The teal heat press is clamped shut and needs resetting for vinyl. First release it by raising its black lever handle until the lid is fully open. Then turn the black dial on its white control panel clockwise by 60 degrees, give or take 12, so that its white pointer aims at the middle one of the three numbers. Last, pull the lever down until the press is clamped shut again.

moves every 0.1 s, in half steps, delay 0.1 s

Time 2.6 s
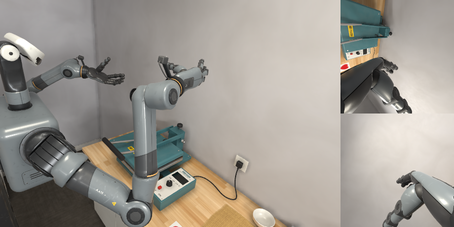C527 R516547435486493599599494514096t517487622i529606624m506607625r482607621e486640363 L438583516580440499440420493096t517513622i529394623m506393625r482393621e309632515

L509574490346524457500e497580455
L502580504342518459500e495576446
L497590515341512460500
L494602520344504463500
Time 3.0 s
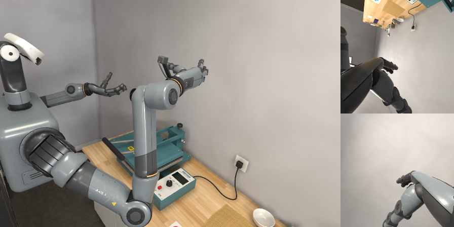C527 R516547435486493599599493514096t517487622i529606624m506607625r482607621e486640363 L439602519565454561428488568096t517513622i529394623m506393625r482393621e308649504

L490614518349498466500e496560430
L489622509357492469500e497550433
L487626498369486472500e498542436
L487626487382482478500e498534438
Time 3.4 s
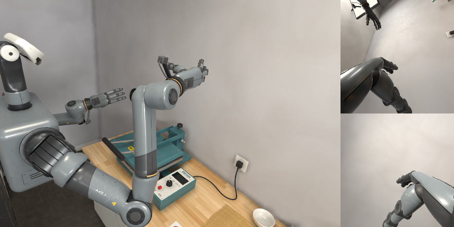C527 R516547435486493599599493514096t517487622i529606624m506607625r482607621e486640363 L436631522558523578433568530096t517513622i529394623m506393625r482393621e307661489

L488618475396480483500e499526444
L486602467411482489500e499520451
L487584465428484492500e498516460
L490564469446486495500e500512471
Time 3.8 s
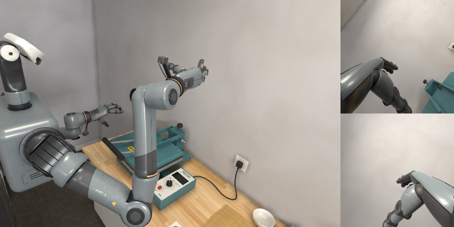C527 R516547435486493599599494514096t517487622i529606624m506607625r482607621e486640363 L433656515553565554441574469096t517513622i529394623m506393625r482393621e307665477

L492544476463490497500e502506479
L497524486481494499500e502504489
L498508496493498500500
hold
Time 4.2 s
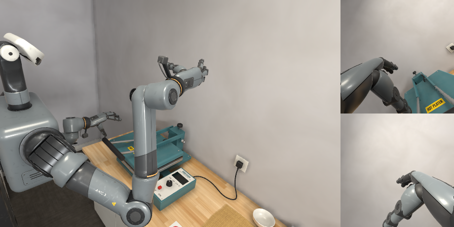C527 R516547435486493599599493514096t517487622i529606624m506607625r482607621e486640363 L432662511552573544444568452096t517513622i529394623m506393625r482393621e307666474

hold
L500500500m500501500r500501500
L499506494t500495502i499506501m500506500r501506500
L497514486t500489502i499511501m500512500r501512500
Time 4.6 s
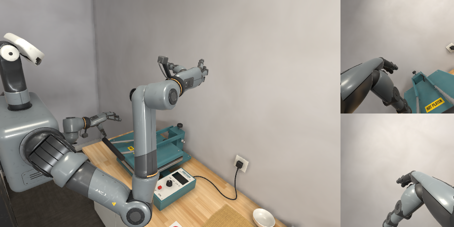C527 R516547435486493599599494514096t517487622i529606624m506607625r482607621e486640363 L432663511552573544444568452096t517512622i529395624m506394625r482395621e307666474

L496522481i499511501m500512500r501512500
L493528478t500489500i499512500m500512500r501512500
L492532476t500490500i499512500m500512500r501512500
L494530477t500490500i499510500m500510500r500505500
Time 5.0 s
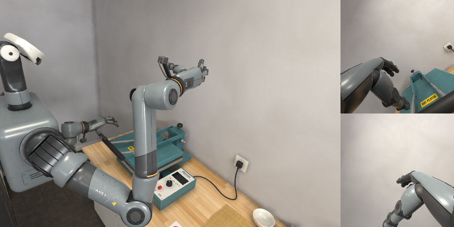C527 R516547435486493599599494514096t517487622i529606624m506607625r482607621e486640363 L431669506552573544444568453071t517498624i527411625m506410625r484410621e304666468

L494530477t500495500i500505500m500505500r500505500e489496481
L494530477t500496500i500502500m500503500r500503500e490494483
L494530477t500501500m500501500e490494483
L493530478t500495500i500504500m500502500
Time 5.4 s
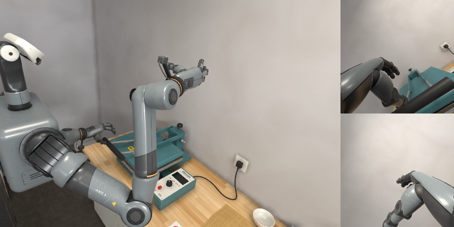C527 R516547435486493599599493514096t517487622i529606624m506607625r482607621e486640363 L430675501552573544444568453059t517492624i527416625m506416625r484416621e302665463

L493530478t500499500i500501500m500501500
L494530477t500497500i500502500m500501500
L495528479t499500500i500498500
L495522482
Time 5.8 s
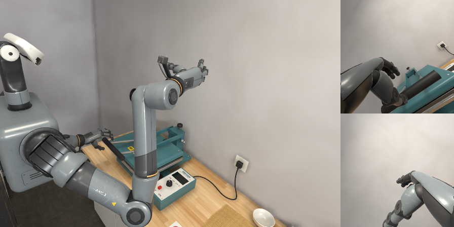C527 R516547435486493599599493514096t517487622i529606624m506607625r482607621e486640363 L428682496552573544444568453056t517490624i527418625m506417625r484416621e300664460

L496516488
L497512491
Lm500499500
hold
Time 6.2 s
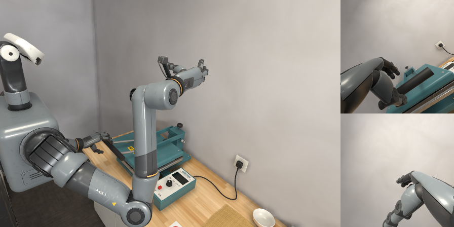C527 R516547435486493599599493514096t517487622i529606624m506607625r482607621e486640363 L428684494552573544444568453057t516490624i527417625m506417625r484416621e300663459

hold
Rt500505501i499495501m500495500r500495500 L526524522t500496500i500505500m500505500r500505500
Rt500511502i499489501m500489500r501489500 L549546542
Ri499489501m500488500r501488500 L549548542m500505500r500505500
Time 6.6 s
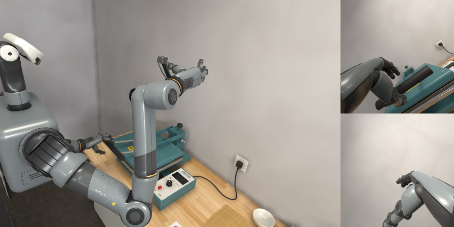C527 R515546435486493599599493514093t517492623i528600625m506602625r482602621e486640363 L433689498552573544444568453051t516488624i527420625m506420625r484419621e305668462

Rt500512501i499488500m500488500r501489500 L536540529t500496500i500505500m500505500r500505500
Rt500511500i499488500m500488500r501488500 L520528516t500496500i500505500m500505500r500505500
R497502498t500510500i500495500m500489500r501490500 L509516508t500496500i500505500m500505500r500505500
R497518501497498493500t500502500i500495500m500495500r500495500 L502508504t500496500i499505500m500505500r500505500
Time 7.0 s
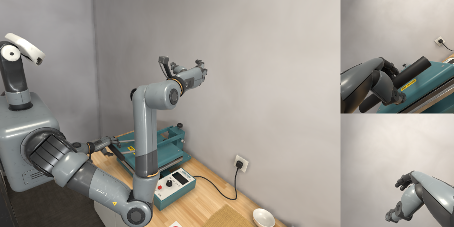C527 R516547435486493599599494514064t517506624i527586625m506587625r484587621e486640363 L439696503552573544444568453042t516484624i526425625m506425625r485425621e311671464

R499538509494494484500t500503500m500497500r500497500 L502504501t500496500i499505500m500505500r500505500
R503558517490490476500i500498500 L503502502t500495500i499505500m500505500r500505500
R505572521487490472500t500513500i500494500m500497500 L503502502t500495500i499506500m500505500r500505500
R505580521486490471500t500501500i500499500m500499500 L503502502t500495500i499506500m500505500r500505500
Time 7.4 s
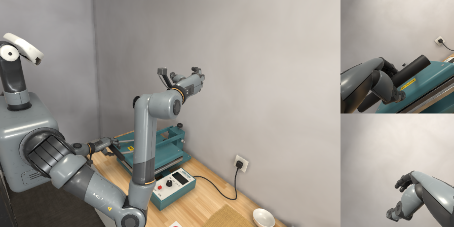C527 R516559438479503598595479521058t517510624i527584625m506584625r484584621e480649361 L439697503552573544444568453031t517479624i525431625m506431625r485431621e311671465

R504582519486488471500t500506500i500495500m500497500 L502502501t500494500i499506500m500505500r500505500
R502582518486488471500t500496499i500502500m500501500 L500502500t500494500i499506500m500505500r500505500
R502582518486490471500 L499502502t500494500i499506500m500505500r500505500
R501584520486490471500 L501502503t500494500i499506500m500505500r500505500
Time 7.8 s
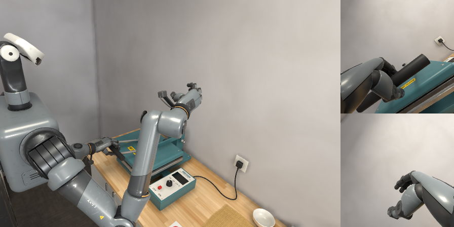C527 R517578442474519595587461532055t517511624i527583625m506583625r484584621e473657357 L439697504552573544444568453017t517472624i525439625m506437625r486437621e312671465

R503588521486488471500t500498500 L503502502t500494500i499506500m500505500r500505500
R503588521486488471500 L502502501t500494500i499506500m500505500r500505500
R502588518486490471500 Lt500498500i499507500m500505500r500506500
R502588518487490469500 L502494501t500499499i500502499m500506500r500506500
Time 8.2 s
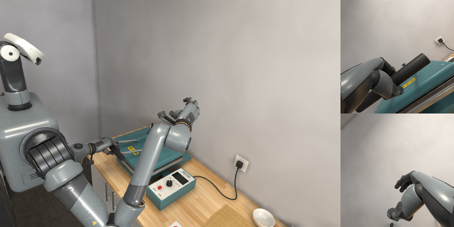C527 R517598446472534590573447543058t517509623i527584625m506584625r484584621e466662354 L440698504552573544444568453009t516468625i524442627m506443625r487443621e312671465

R501590520486488471500 L502484501m500506500r501506500
R501590520484488470500 L503470502t502481494i499514495m500503498r501507500
R499590519484490470500 L506454506t504466488i498519493m500505496e505502503
R499590519486490471500 L512428511t506452479i498523489m500507494e513504509
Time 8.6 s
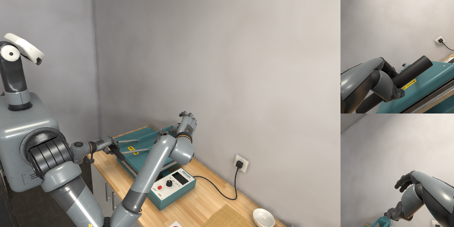C527 R517619451474550582556438555058t517509623i527584625m506584625r484584621e462665353 L440695504551574544444567452010t516476625i524451624m506449623r487451621e313672465

R499588519487488469500 L520398516m500506496e523508513
R499590519487490469500 L526388522m500503498e534512525
R503594521486490471500 L530396527t506459482i498522489r500506497e544514542
R505594525486490471500 L533408530499500504500t505465484m500504498r501511495e553514550
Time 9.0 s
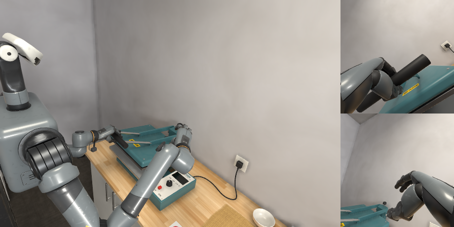C527 R517639455480563575536433566058t517509623i527584625m506584625r484584621e459666353 L445673508552573544445569452000t516464622i524444625m506451621r487447623e319674470

R504592527486490471500 L536410532t505466485r501512494e565512554
R502590526484490470500 L541408535e575508557
R502588523484488470500 L543410536i498527487e581502559
R502588523486488471500 L545412537i498527487r501508496e585496557
